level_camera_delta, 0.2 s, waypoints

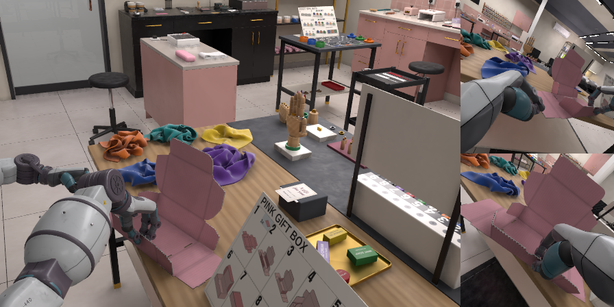R -231 745 970, -1 100 0, 63 1 78, 0, tips 22 52 151, 29 70 153, 6 68 154. L -446 772 1216, 63 44 -65, -76 15 -63, 0, tips 20 -63 149, 34 -60 153, 5 -64 154. Base. Camera 794, 1 44 90, 100 -3 0

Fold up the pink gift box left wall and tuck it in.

R500500500500500500500t503530484i500481492m501490495 L500500500t504490495i496509496m501505497 B500500500
